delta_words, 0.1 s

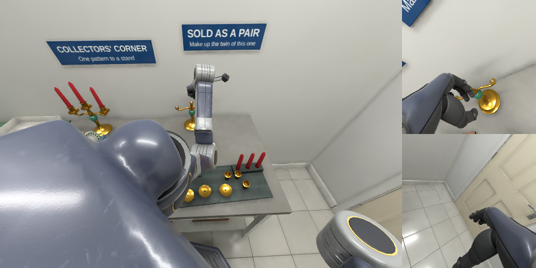R 493 471 -151, 0 100 0, 82 0 57, 96, tips 15 -12 123, 21 106 124, 4 106 125, -13 107 122, -28 104 102. L -12 430 644, -3 100 6, 27 6 -96, 22, tips 15 -27 124, 24 -64 125, 6 -63 125, -10 -40 66, -21 -39 59. Base. Head 55 46. Camera 664, 0 72 69, 100 0 0

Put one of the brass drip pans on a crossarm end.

R right 0 tipaway 0 L right 27 up 5 near 49 tipnear 2 cw 4 close 3t500498500m500501500r500500499l500500500 B500500500
